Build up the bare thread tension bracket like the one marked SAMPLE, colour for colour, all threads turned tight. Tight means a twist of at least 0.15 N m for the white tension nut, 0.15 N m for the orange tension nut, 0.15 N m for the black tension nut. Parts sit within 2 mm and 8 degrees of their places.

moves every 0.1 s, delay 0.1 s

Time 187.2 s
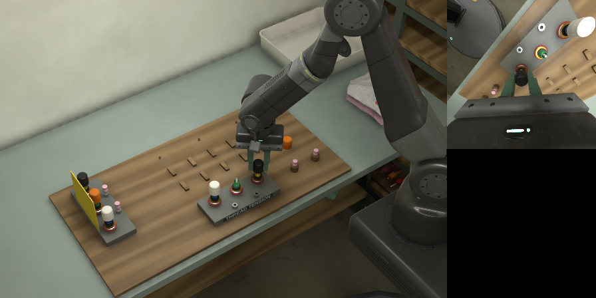C545 R520806547500600500408500539025e558667519

R501499501500555500500
R501499501500555500500
R501499501500555500500
R501499501500555500500
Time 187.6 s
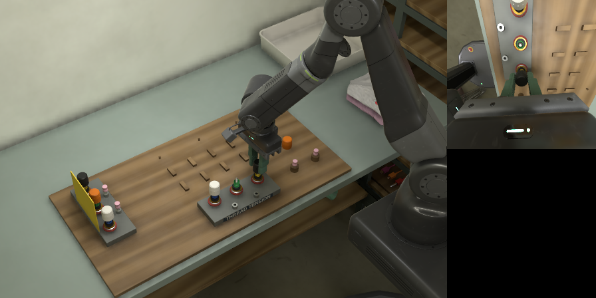C545 R520806547500600500458500591025e558667520

R502499501500551500500
R502499500500532500500
hold
R502499500500502500500
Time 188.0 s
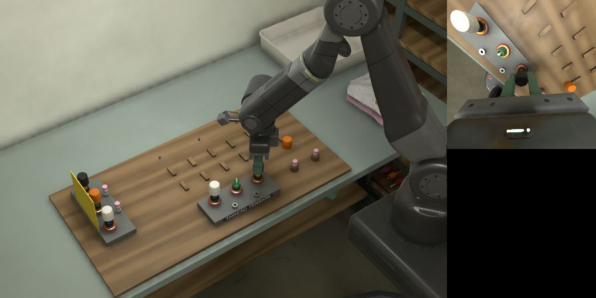C545 R519806547500600500505500600025e558667519

hold
hold
R502499500500499500510
R502499500500499500509
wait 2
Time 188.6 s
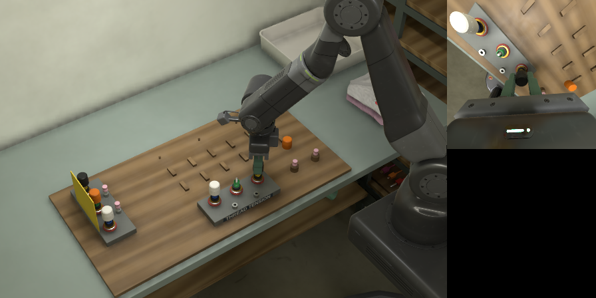C545 R520806547500600500506500600027e558667519

hold
hold
R501500500500496500500
R501500500500477500500
